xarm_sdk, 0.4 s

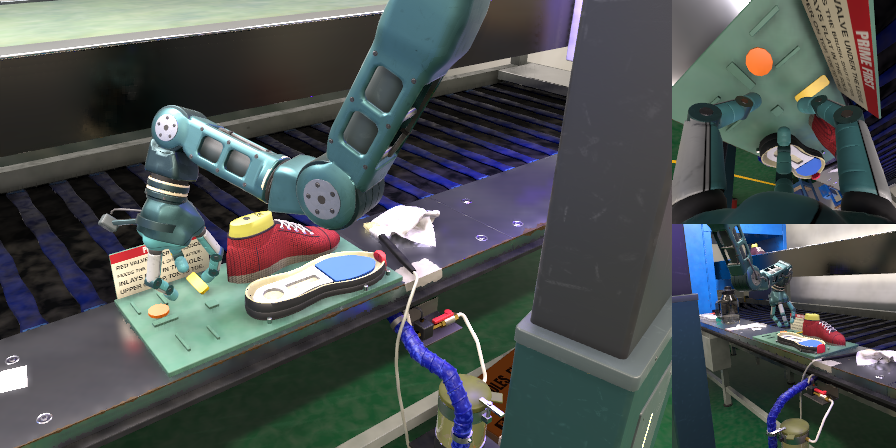R 494 79 871, 11 -25 -96, 16 -95 26, 47, tips 0 -39 153, 24 14 153, -25 14 153. Base. Camera -250 583 1400, 58 -68 -45, -76 -65 0
arm.set_servo_cartesian([494.2, 79.4, 870.5, 164.7, -3.7, 10.3])
arm.set_gripper_position(268)
arm.move_thumb(0.0, -39.0, 152.9)
arm.move_index(23.5, 13.6, 152.6)
arm.move_middle(-24.7, 14.3, 152.7)
base.move(0.0, 0.0, 0.0)

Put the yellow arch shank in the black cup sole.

arm.set_servo_cartesian([507.2, 68.0, 874.0, 154.6, -5.5, 18.9])
arm.set_gripper_position(161)
arm.move_thumb(0.0, -29.0, 152.0)
arm.move_index(17.2, 10.2, 151.6)
arm.move_middle(-15.7, 9.4, 151.7)
